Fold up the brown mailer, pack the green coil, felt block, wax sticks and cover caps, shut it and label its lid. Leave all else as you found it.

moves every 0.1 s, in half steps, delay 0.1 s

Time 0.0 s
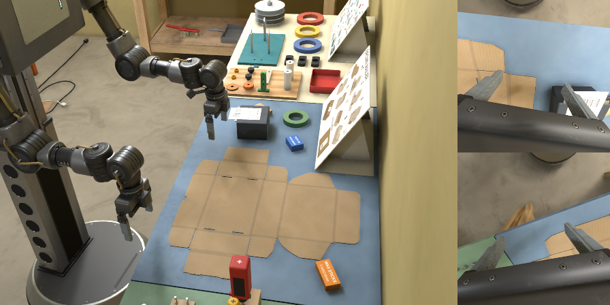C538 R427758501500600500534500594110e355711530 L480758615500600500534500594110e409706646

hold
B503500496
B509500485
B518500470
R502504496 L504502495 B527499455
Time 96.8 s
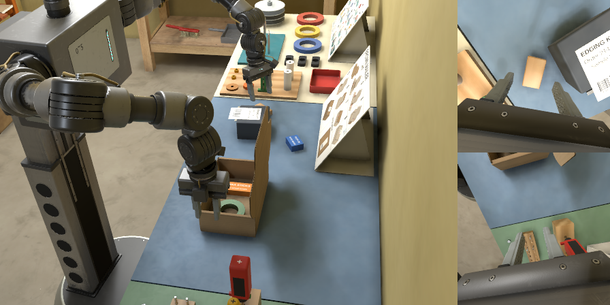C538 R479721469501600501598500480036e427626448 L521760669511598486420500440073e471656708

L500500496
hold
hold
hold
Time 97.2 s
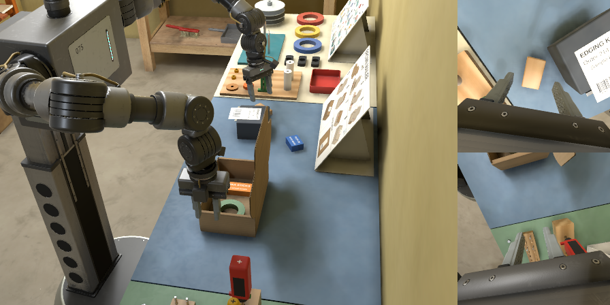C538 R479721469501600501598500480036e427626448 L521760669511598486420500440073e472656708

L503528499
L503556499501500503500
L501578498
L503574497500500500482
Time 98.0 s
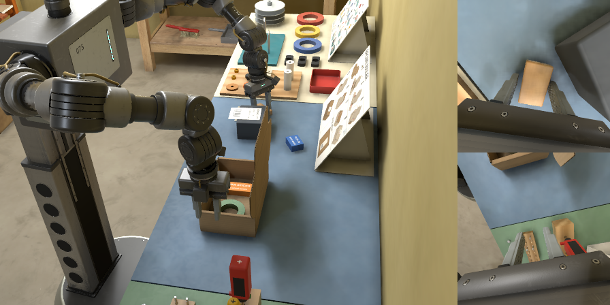C538 R480721469501600500598500480036e427626448 L521777668510599486420500440049e476665702

L500500500
L502498501
L502484501
L500466500
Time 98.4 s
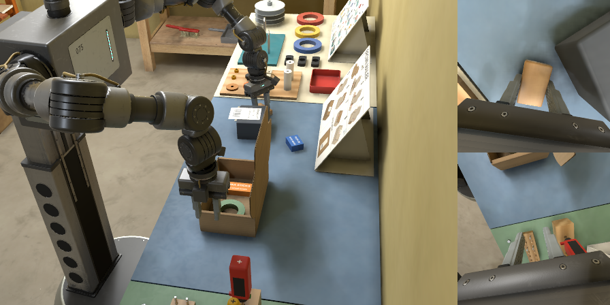C538 R480722469501600501598500480036e427626448 L522776668510599486420500440045e476664702

L498434499
L498414499
L498432499
L500470500
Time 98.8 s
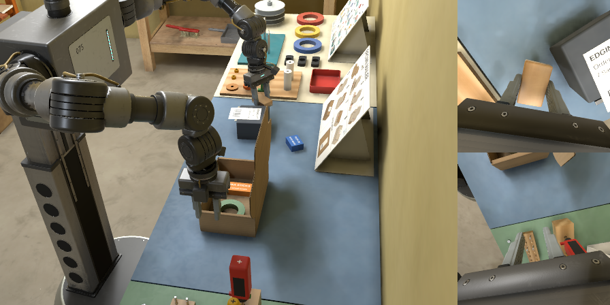C538 R479721469501600501598500480036e427626448 L521764668511598486420500440045e474660706

hold
hold
hold
L495452485500510500500
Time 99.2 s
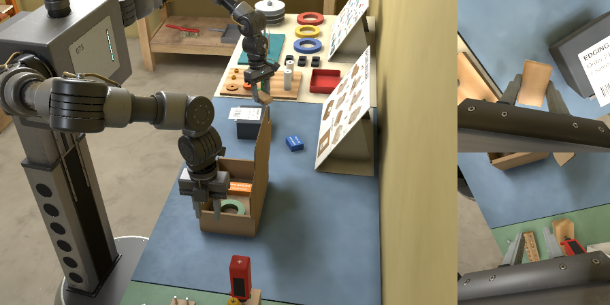C538 R480722469500600500598500480036e427626448 L522763668510599486420500440045e473658706

L489410463500518500500
L483410421500524500500
L473450387499524502500e536472465
L470482362499524502500
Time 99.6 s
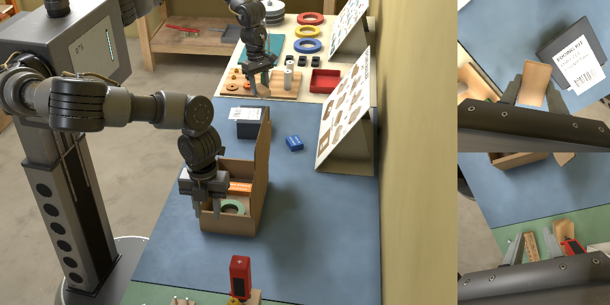C538 R479721469501600500598499480036e427626448 L519750659509598485414500449045e472653707

L473494357499524502500
L471498356500524500500
L467500359500522500500
L467498359498522499500e561502400
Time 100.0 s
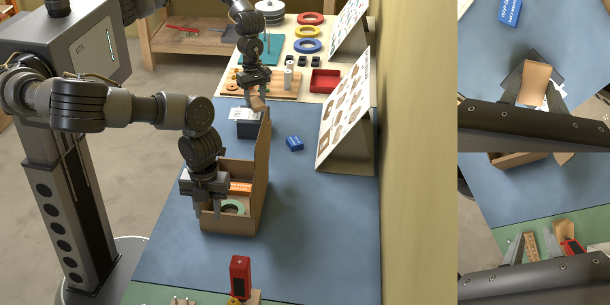C538 R480722469500600500598500480036e427625448 L513748629506599484406500465045e487652690

L468498357498524499500e559498388
L468498357500524500500e555498382
L468500357500524500500e548500373
L468500357499522502500
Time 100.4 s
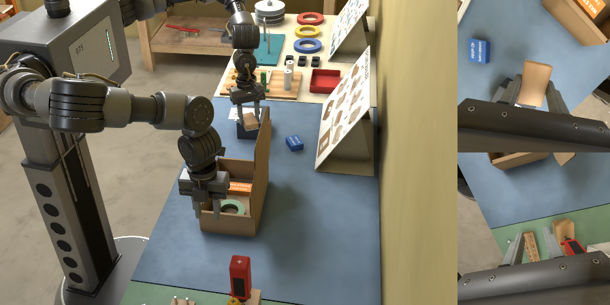C538 R480721469501600500598500480036e427625448 L506748601503599483402500480045e498652667

L468500361500522500500
L469498360498524499500
L470498358498524499500
L468500357500524500500
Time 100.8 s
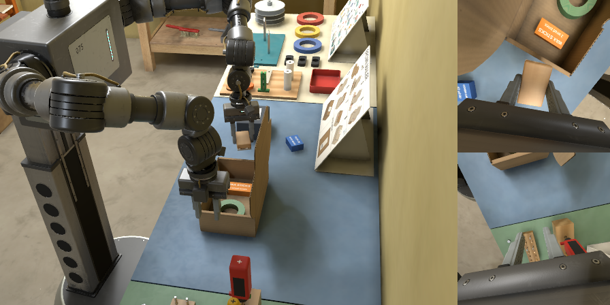C538 R479721469501600500598500480036e427625448 L500748574500598483400499496045e502653641

L467500359500522500500
L467498359498522499500e483498363
L469500360498522499500e471502365
L469506360498524499500e461504363
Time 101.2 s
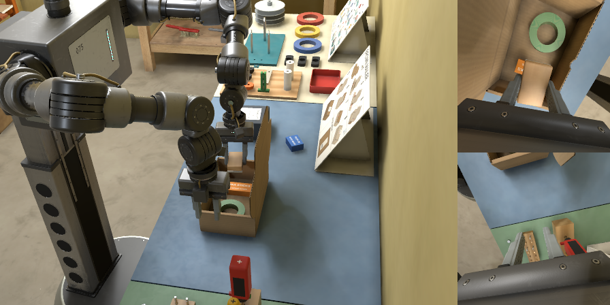C538 R480722469501600500598500480036e427625448 L495749550498598483400499509045e500654621

L471522371500522500500e454524371
L480564407e456550402
L488602450
L497606486
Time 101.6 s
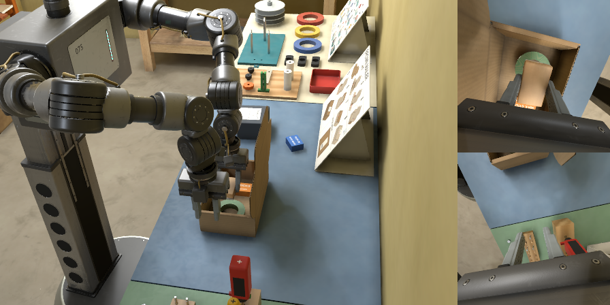C538 R479722469501600501598499480036e427625448 L489759527495599484402499521045e490662594

L502582501
L502546505
hold
hold
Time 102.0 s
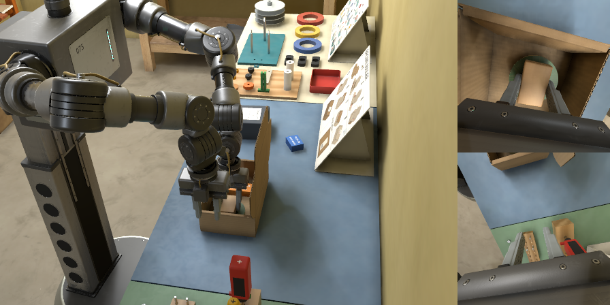C538 R480721469501600500598500480036e427625448 L489770527496598483402499520045e488670592

hold
hold
hold
hold
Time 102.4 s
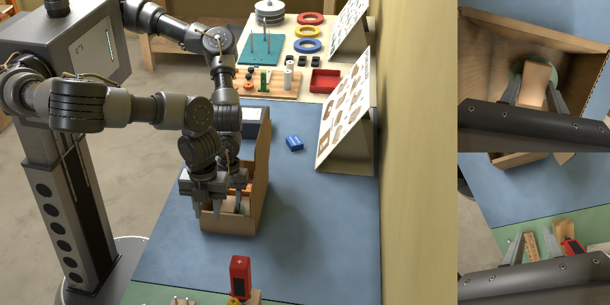C538 R479721469501600501598500480036e427625448 L489770527496598483402499520045e488670592

L500498504
hold
hold
hold
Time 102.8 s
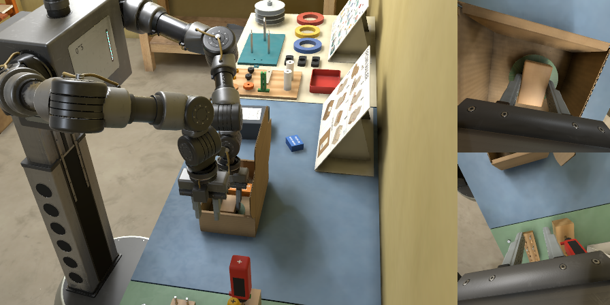C538 R479721469501600501598500480036e427625448 L489770528496598483402499520045e488670592

L500506500
L500510500500502500514
hold
hold
L498500499
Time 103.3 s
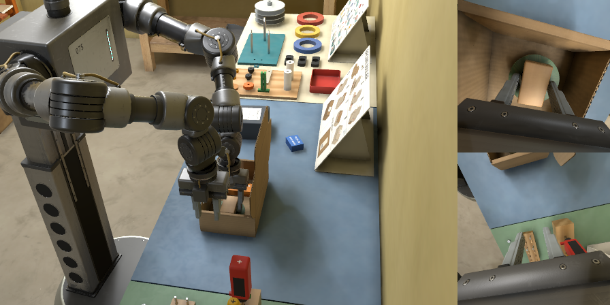C538 R479721469501600501598500480036e427625448 L490771528496599483402499521059e488671592

L498492499
L498450499
L500402504500498500500
L504380528500494500500
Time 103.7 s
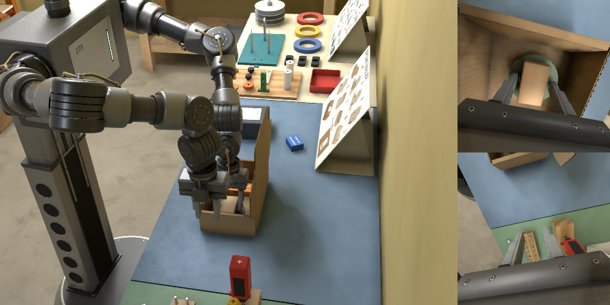C538 R480722469500600501598500480036e427625448 L489766527496598483402499521059e490665594

L505394556502492501514
L509436593504488500500
L513474620506486500500
L513500637508486501500
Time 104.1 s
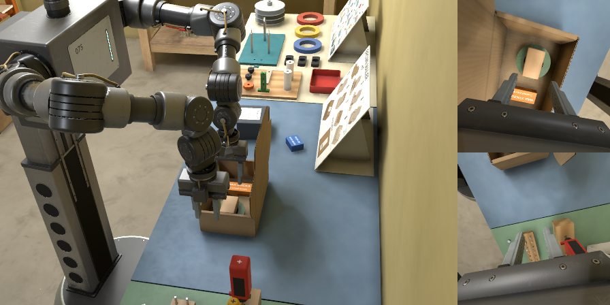C538 R479721469501600501598500480036e427625448 L490749539497599484401500515072e497654609

L514504638506486502500
L513502637506484502500
L513502637506484500500e512490617
L513504637506486500500e505486614
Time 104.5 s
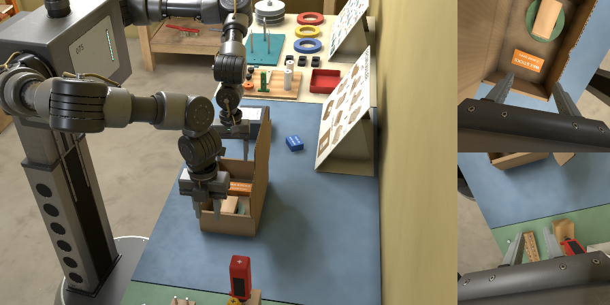C538 R480722469500600501598500480036e427625448 L493749566498599487400499505073e502653632

L517506637506486500500
L528508633506486500500
L541508627506484500500
L560512618507484503500
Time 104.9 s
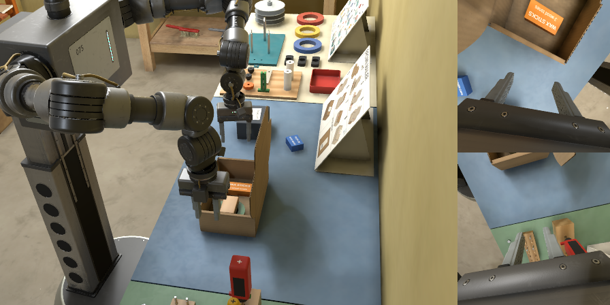C538 R479721469501600501598500480036e427626448 L497750588499600490400499497073e501652649

L580516605506484502500
L602520579506486500500
L617526553506486500500e502508494
L627526527506486500500e512512455
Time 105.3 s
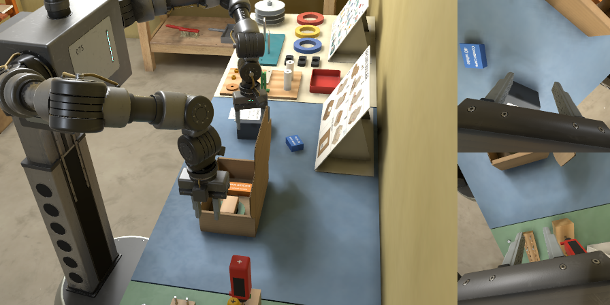C538 R479721469501600500598499480036e427626448 L514754610499600495401498485073e499653663

L633526514507486499500e516520431
L633526507507486499500e513528410
L626526504505486498500e513532395
L586516501503490497500e507524421
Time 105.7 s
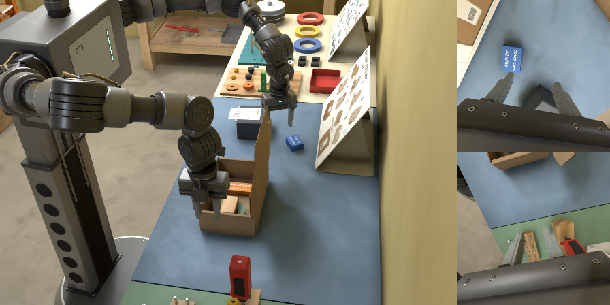C538 R479722469501600500598500480036e427626448 L536758613498600498403498477073e501656652

Le503510462
L505500498
hold
hold
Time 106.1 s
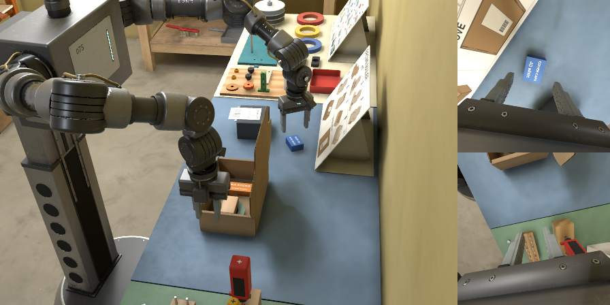C538 R480722469500600501598500480036e427626448 L547760613499600500404499473073e502659642

hold
hold
L500502496
hold
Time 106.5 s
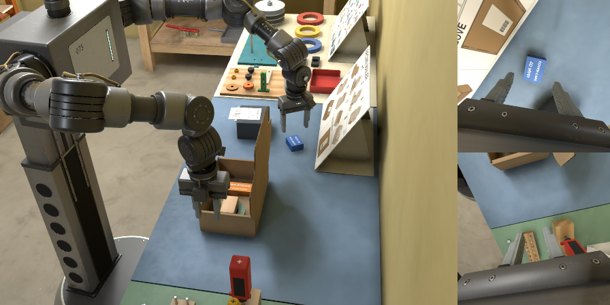C538 R480721469501600501598500480036e427626448 L547760613500600500404499473073e502659642

hold
hold
hold
L500528500
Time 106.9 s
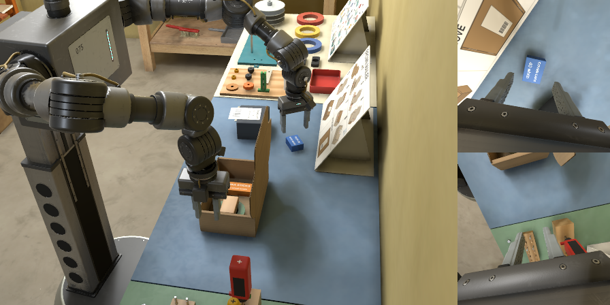C538 R479721469501600501598500480036e427626448 L547760613500600500404500473073e502660642

L501558498500502500500
L501580498
L503576497501502498482
L503556499e493554475
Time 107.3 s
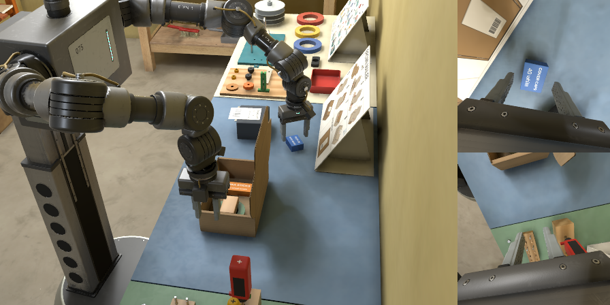C538 R479721469501600501598500480036e427626448 L547773613499600500404499474070e501669637

L500534500501500498465
hold
L499506502500500500500
hold
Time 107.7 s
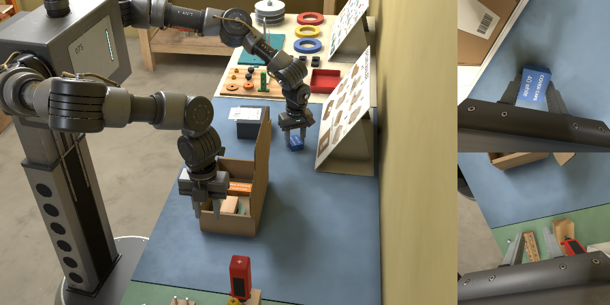C538 R479721469501600501598499480036e427625448 L547777612500600500404500474044e500674635

L500504500
L500490500
L500470500
L499436502
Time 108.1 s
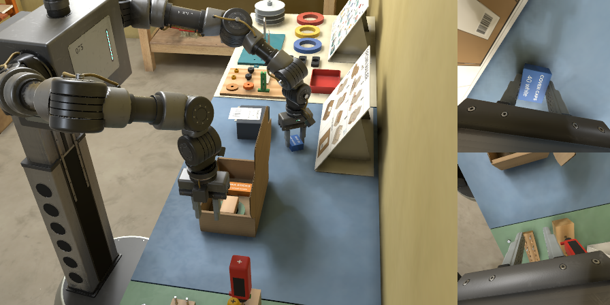C538 R479722469501600501598500480036e427626448 L547776612500600500404500474044e500673635

L499414502
L499430502
L498466499
hold
